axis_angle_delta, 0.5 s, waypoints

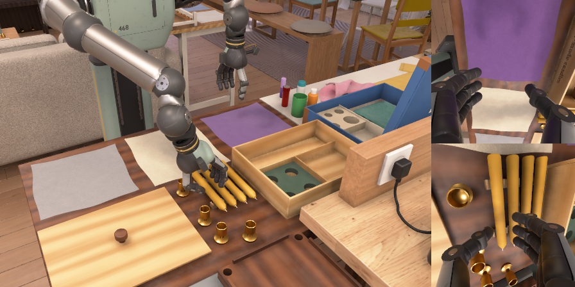R 727 -94 860, 3 37 -93, 5 93 37, 30, tips 0 -25 145, 23 23 146, 0 23 146, -23 23 146. L 460 175 955, 0 -1 -100, 100 -6 0, 70, tips 0 45 145, 23 -42 147, 0 -42 147, -23 -42 147. Base. Camera 1393 -515 1505, -70 46 -55, 55 83 0

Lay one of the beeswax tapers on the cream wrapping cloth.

right position: -0.6 0.1 -3.3; gripper: 3.0; thumb: 0.0 0.1 0.0; index: 0.0 0.0 0.0; middle: 0.0 0.0 0.0; ring: 0.0 0.0 0.0
left position: 0.0 0.0 0.0; rotation: 1.00 0.10 0.03 0.1; gripper: 7.0; thumb: 0.0 0.0 0.0; index: 0.0 0.0 0.0; middle: 0.0 0.0 0.0; ring: 0.0 0.0 0.0
